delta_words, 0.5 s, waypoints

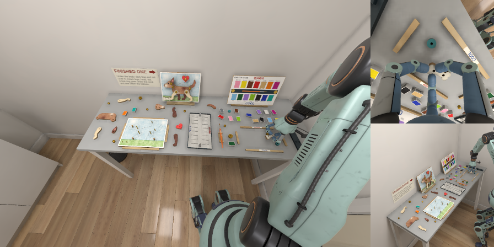R 498 628 360, 0 100 0, -98 0 -21, 15, tips 0 -16 132, 14 7 133, -14 7 133. Base. Camera 665, 0 81 58, 100 0 0

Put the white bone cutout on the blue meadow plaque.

R left 100 up 37 near 4 cw 1 close 15t500501500i496498498m504498498
